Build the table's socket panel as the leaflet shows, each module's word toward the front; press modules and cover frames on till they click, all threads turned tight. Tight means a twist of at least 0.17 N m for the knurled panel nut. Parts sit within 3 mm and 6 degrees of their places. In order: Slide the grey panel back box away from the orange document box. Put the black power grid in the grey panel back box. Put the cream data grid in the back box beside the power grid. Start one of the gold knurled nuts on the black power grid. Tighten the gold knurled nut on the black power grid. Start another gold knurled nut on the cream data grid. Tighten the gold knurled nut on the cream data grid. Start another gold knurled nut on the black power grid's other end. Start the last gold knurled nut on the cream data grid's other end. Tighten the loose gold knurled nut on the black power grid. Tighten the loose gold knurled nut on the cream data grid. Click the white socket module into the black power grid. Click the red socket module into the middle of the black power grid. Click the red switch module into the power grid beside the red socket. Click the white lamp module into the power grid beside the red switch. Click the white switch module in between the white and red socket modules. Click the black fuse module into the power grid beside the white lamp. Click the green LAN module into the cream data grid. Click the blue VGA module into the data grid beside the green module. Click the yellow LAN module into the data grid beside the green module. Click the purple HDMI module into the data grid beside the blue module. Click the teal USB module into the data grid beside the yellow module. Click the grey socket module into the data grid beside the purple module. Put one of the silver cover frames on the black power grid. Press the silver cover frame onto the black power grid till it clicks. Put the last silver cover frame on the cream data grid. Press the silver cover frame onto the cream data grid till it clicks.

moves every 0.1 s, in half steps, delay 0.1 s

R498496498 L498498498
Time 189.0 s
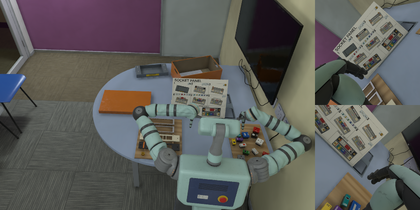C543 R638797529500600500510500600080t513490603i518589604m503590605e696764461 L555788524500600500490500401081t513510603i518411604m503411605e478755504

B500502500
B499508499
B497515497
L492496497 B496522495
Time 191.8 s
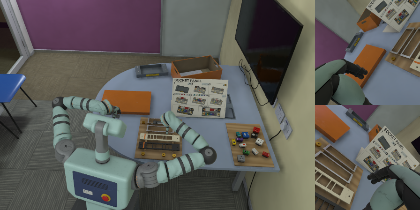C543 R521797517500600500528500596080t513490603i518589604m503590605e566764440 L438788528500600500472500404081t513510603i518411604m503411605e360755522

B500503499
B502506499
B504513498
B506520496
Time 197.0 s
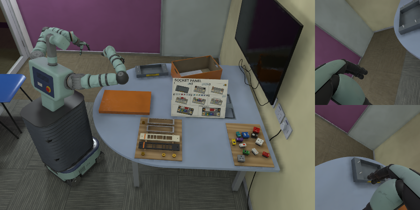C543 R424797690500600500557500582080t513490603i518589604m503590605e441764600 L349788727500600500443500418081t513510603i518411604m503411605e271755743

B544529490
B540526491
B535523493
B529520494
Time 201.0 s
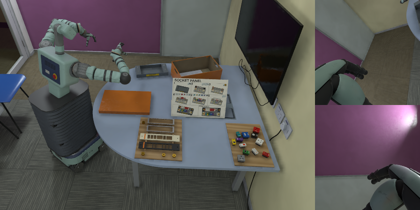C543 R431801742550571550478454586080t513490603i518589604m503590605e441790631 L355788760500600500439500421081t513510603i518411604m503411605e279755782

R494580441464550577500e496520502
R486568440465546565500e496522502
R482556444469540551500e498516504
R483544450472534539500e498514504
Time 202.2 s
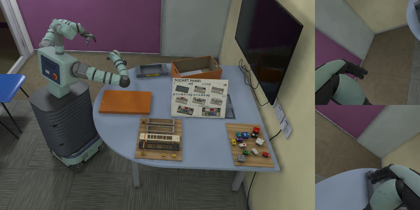C543 R425824719500600500546500589080t513490603i518589604m503590605e440795630 L355788760500600500439500421081t513510603i518411604m503411605e279755782

R498494500 L498494498
R498482498e502472498 L496482498e489462491
R496464498e499440494 L494466495502500498500e478422478
R496448496502500498500e495426493 L495450493e477410471
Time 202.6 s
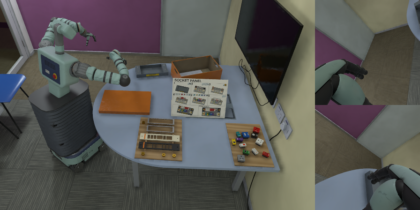C543 R425822720500600500546500589080t513490603i518589604m503590605e440793630 L355786760500600500439500421081t513510603i518411604m503411605e278751781

R496444496e492430495 L494444495e483418474
R498450498e492438499 L498450500e486430476
R500460502e492446499 L502460504e492440481
R502478502498500502500e490460499 L502478504498500502500e495454485
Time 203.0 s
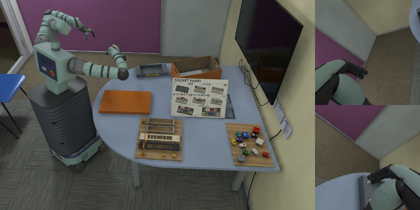C543 R424811719501600501546499589080t513490603i518589604m503590605e439777628 L354775759500600501439501421081t513510603i518411604m503411605e273732775

R500494502e494478501 Le497474490
L498500500
hold
hold
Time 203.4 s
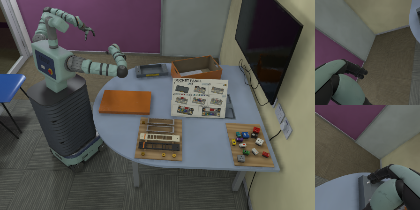C543 R425810719500600500546500589080t513490603i518589604m503590605e438771628 L355774760499600500439500421081t513510603i518411604m503411605e273725773

hold
hold
hold
Ri501500500m501500500
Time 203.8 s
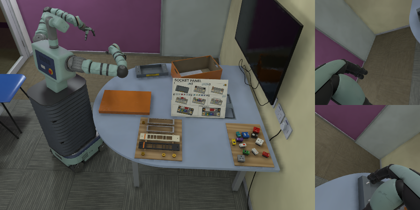C543 R425810720500600500546500589080t513490603i518589604m503590605e438771628 L355773760500600500439500421081t513510603i518411604m503411605e273725773

Ri502500500
Rm502500500
hold
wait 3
R511504507500510500500t500501500i500499500
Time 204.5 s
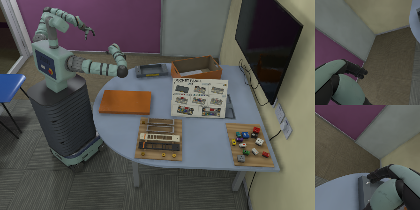C543 R425809720500600500546500589080t513490603i520589604m506590605e438771628 L355773760500600500439500421081t513510603i518411604m503411605e273725773

R524514517500522500500t500502501i500496501m500497500
R541524526500534500500t500507502i500494502m500495501
R555534534500544500500t500506501i500495501m500498500
R566540543500554498500i500496500m500496500
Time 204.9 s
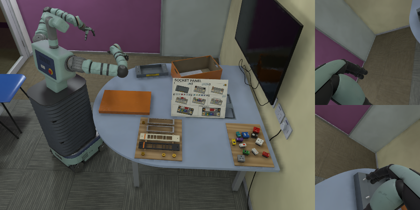C543 R430813723499600500559501581080t513492604i520586605m506587605e438773632 L355773760500600500439500421081t513510603i518411604m503411605e273725773

R573544548500562498500t500504500i500497500m500496500
R575548548500564498500t500503500i500497500m500496500
R574546546502560496500t500504500i500496500m500496500
R562544539502552496500t500503500m500496500
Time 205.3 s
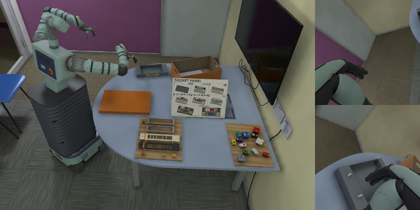C543 R446823733499600499588502548070t513498605i520581606m506583606e434780647 L355773760500600500439500421081t513510603i518411604m503411605e273725773

R549544531500542496500t500503500i500497500m500496500
R530540519500526496500t500503500i500497500m500495500
R515534510502514498500t500503500i500499500m500498500
R508518503502508498500t500519499i500491500m500491499
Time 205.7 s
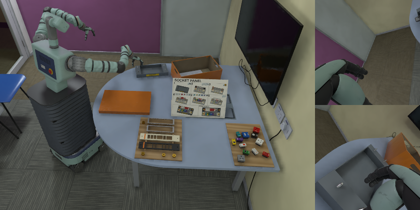C543 R458834740499600499598501519062t513502605i520576606m505578605e429784661 L355773760500600500439500421081t513510603i518411604m503411605e273725773

Rt500504500i500499500m500497500
Rt501519498i500490500m500489499
Rt500491499i500504499m500503500
Rt500490500
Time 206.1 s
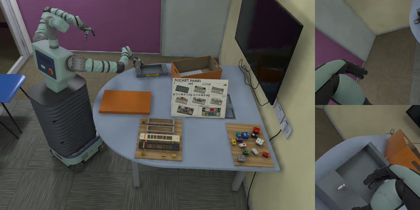C543 R459836741500600500599500515045t513514605i520571606m505571605e427786662 L355773760500600500439500421081t513510603i518411604m503411605e273725773

Rt499487500
R496494498
hold
hold
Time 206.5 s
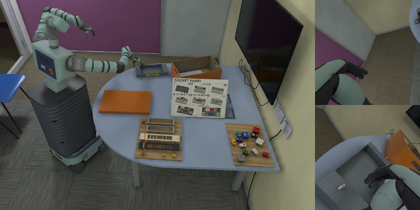C543 R459836741500600500599500515058t513504604i520575605m505575605e427785662 L355773760500600500439500421081t513510603i518411604m503411605e273725773

hold
R500512498
R500528498
R500534498
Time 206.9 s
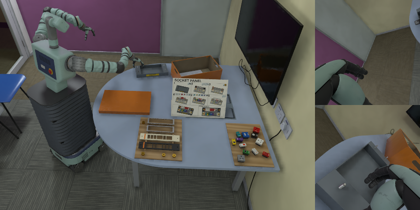C543 R459839741500600500599500515058t513504604i520575605m505575605e427786662 L355773760500600500439500421081t513510603i518411604m503411605e273725773

R498532498t500504500i500496500m500497500
R498528498t500506500i500493500m500495500
R498524500t500506500m500495500
R498512498t500505500i500494500m500495500
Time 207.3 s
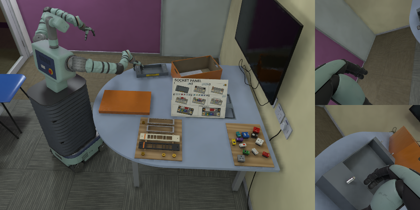C543 R459847741500600500599500515049t513509604i520569605m505571605e425790664 L355773760500600500439500421081t513510603i518411604m503411605e273725773

R498500498t500505500i500495500m500495500
Rt500504500i500495500m500495500
Rt500499500i500500501m500495500
Rt500503500i500499500m500499500
Rt501511499i500495500m500496499
Rt501518497i500491499m500493498
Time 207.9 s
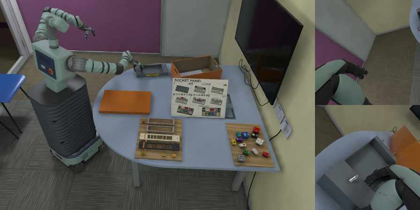C543 R459847741500600500599500515040t513513604i520566605m506566605e425790664 L355773760500600500439500421081t513510603i518411604m503411605e273725773

Rt501519497i499490499m500491498
R496496498t501520496i499489498m500490497
R486496497
R472498495
R462498494t501516496i499486498m499487497
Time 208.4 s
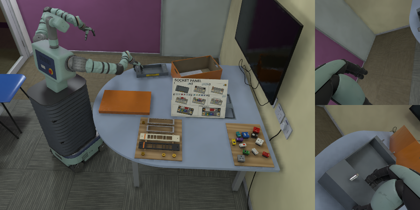C543 R458847741501600500599499515039t513518604i520570605m506570605e425791663 L355774760499600500439500421081t513510603i518411604m503411605e273725773

R452496493t501512497
R446496492500498502500t501512497i498483498m499483497e500504496
R445498492
R448498495
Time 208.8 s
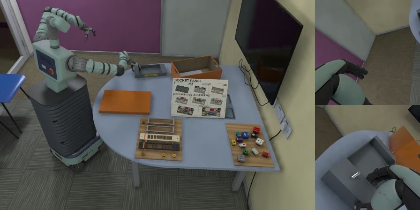C543 R452847739501600500599499515040t513521603i520574605m506574606e426791661 L356774760499600500439500421081t513510603i518411604m503411605e273725773

R456498495
R474498499
R492498501t500508498i499485499m499486498
R502498502t500503499i500496500m500495500
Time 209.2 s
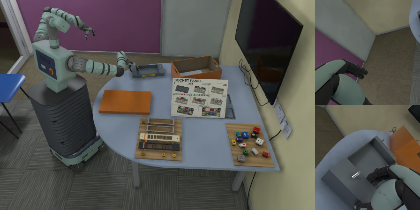C543 R448847739501600500599499516040t513521603i520573605m506573605e425792660 L355773759500600500439500421081t513510603i518411604m503411605e272725773

R506498505t500501500i500502500m500502500
R504498502t500501500i500504500m500503500
Rt501501500i500504500m500504500
Rt501500500i500504500m500504500
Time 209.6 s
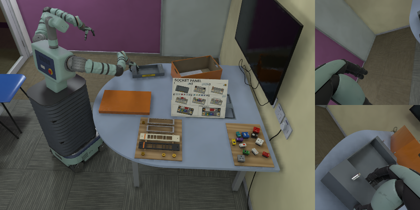C543 R448847739500600500599500516045t512518604i520575605m506575606e425792661 L354773760500600500439500421081t513510603i518411604m503411605e273725773

Rt501495500i500506500m500506500
Rt501487500i500503500m500504500
Rt501485500i500499500m500501500
Rt500490500i500497500m500498500
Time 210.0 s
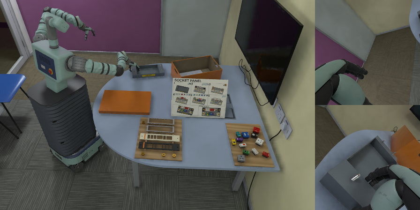C543 R449848739500600500599500516061t513506604i520580605m506580606e425792661 L355773760500600500439500421081t513510603i518411604m503411605e273725773

Rt500497500i500496500m500496500
Ri500497500m500496499
R498484498
R498466500m500499500
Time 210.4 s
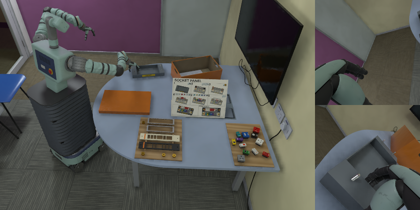C543 R449847739500600500599500516060t513503604i520576605m506576605e425792661 L355773760500600500439500421081t513510603i518411604m503411605e273725773

R498448500
R498434498
R498436498t500497500i500503500m500503500
R498450498
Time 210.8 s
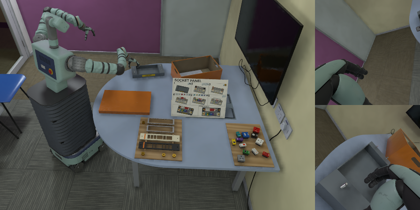C543 R449836740500600500599500516060t513503604i520576605m506576605e427789660 L355773760500600500439500421081t513510603i518411604m503411605e273725773

R498470498
R498486500
hold
hold
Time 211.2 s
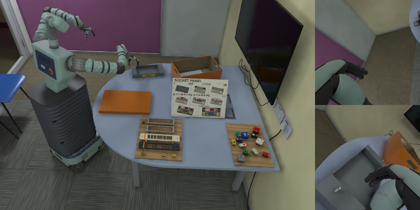C543 R449831740500600500599500516065t513501604i520578605m506578605e428786660 L355773760500600500439500421081t513510603i518411604m503411605e273725773

hold
B497497499
B489491496
B478483492
B468476488
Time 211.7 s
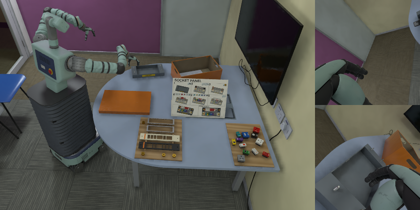C543 R449831737500600499599500515065t513501604i520578605m506578605e428786657 L355774758500600499439499421081t513510603i518411604m503411605e273725771

B461469486
B456465484
B452463482
B452463482
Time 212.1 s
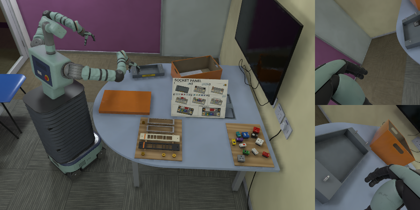C543 R453831704500600500599500510065t513501604i520578605m506578605e428786622 L360773729500600500435500424081t513510603i518411604m503411605e280725745

B454464483
B458467484
B464472487
B472479490
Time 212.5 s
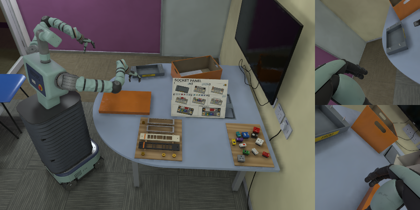C543 R456831672500600500600500505065t513501604i520578605m506578605e426786593 L364773702500600500431500427081t513510603i518411604m503411605e284725722

B482486493
B493493497
B497492498
B496483495
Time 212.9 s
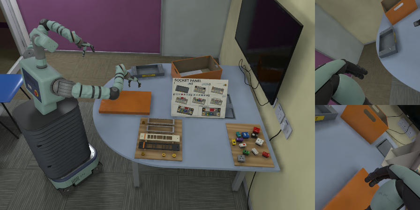C543 R456831661500600500600500504065t513501604i520578605m506578605e426786586 L365773692500600501430500429081t513510603i518411604m503411605e285725717

B492470490
B489459486
B486450484
B484444482
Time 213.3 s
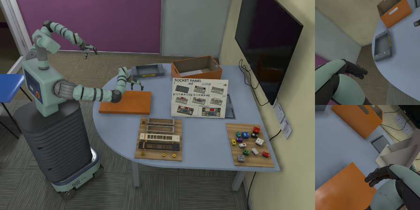C543 R466831643500600500600500500065t513501604i520578605m506578605e435786563 L376773678500600500428500431081t513510603i518411604m503411605e300724701

B483441481
B484441481
B485444482
B486450484
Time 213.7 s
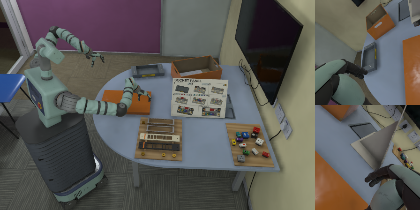C543 R480831614500600500600500495065t513501604i520578605m506578605e443786541 L392773653500600500424500435081t513510603i518411604m503411605e314725683

B488459487
B491470490
B495482494
hold
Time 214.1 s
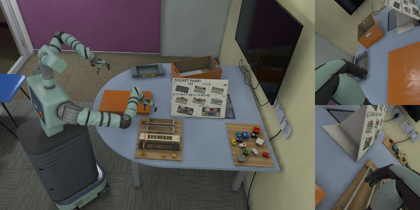C543 R490831589500600501600500491065t513501604i520578605m506578605e450786519 L404773632499600501422500438081t513510603i518411604m503411605e327725666

hold
hold
hold
hold
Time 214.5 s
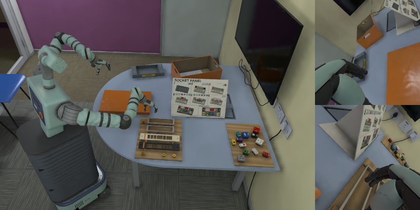C543 R490831589500600500600500491065t513501604i520578605m506578605e451786517 L404774632500600500421500438081t513510603i518411604m503411605e328725665

hold
hold
hold
R501496488500490500500
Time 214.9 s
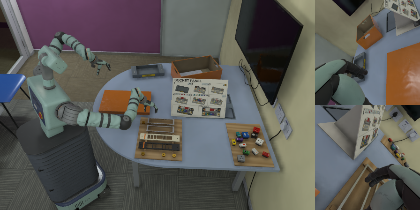C543 R491831588500600500600500491065t513501604i520578605m506578605e451786517 L405773631500600500421500438081t513510603i518411604m503411605e328725665

R505498468500480500500
R509498449500468500500
R515498433500456500500
R518500419500446500500
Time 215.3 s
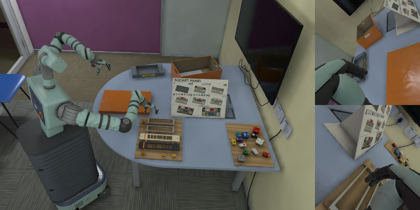C543 R492831583500600500600500505065t513501604i520578605m506579605e452785507 L404773632500600500421500438081t513510603i518411604m503411605e328725665

R519502410500438502500
R522502404500434502500
R522500402502432500500
R522500400502430502500
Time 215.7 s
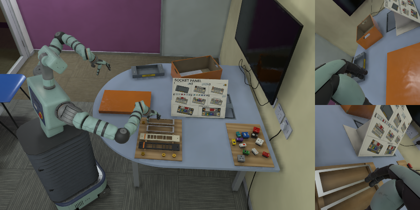C543 R496832564500600499587501549065t513501604i520578605m506579605e450779483 L404773631500600500421500438081t513510603i518411604m503411605e328725665

R524500400500432502500
R524500400500434500500
R524500404502434500500
R523504412502440500500
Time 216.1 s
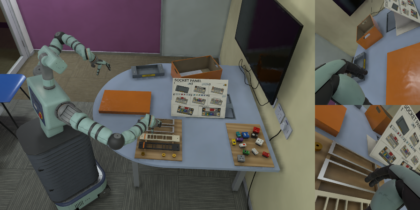C543 R502833542500600499552501586065t513501604i520578605m506579605e445771467 L404773631500600500421500438081t513510603i518411604m503411605e328725665

R518512423502448500500
R512526443500458502500
R506536460500470502500
R502538478500484500500
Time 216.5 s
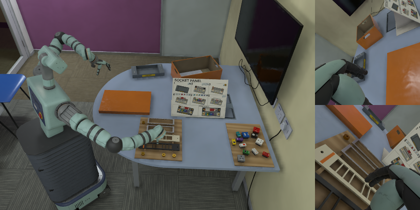C543 R506837525500600500514500599065t513501604i520578605m506579605e444777466 L405773631500600500421500438081t513510603i518411604m503411605e328725665

R499534490
R496520496498498500500
hold
hold
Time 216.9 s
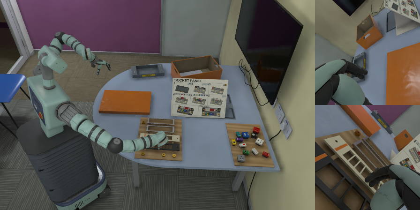C543 R507844522500600500506500600065t513501604i520578605m506579605e444782470 L405773631500600500421500438081t513510603i518411604m503411605e328725665

hold
R498508502
R500522504
R498524504500502500500
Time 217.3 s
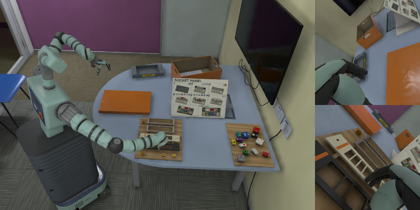C543 R507847522500600500506500600065t513501604i520578605m506579605e444784471 L404773631500600500421500438081t513510603i518411604m503411605e328725665

R496520502
R496510500
hold
R498496500
